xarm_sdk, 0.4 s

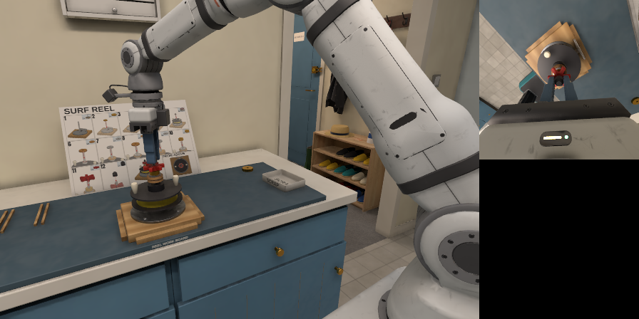R 607 243 180, 0 0 -100, 82 -57 0, 18. Camera -42 404 381, 80 -50 -31, -53 -85 -1
arm.set_servo_cartesian([607.4, 242.9, 179.9, -179.9, -0.2, 55.3])
arm.set_gripper_position(136)

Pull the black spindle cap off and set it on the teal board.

arm.set_servo_cartesian([607.7, 242.9, 185.6, -179.9, -0.2, 55.3])
arm.set_gripper_position(4)
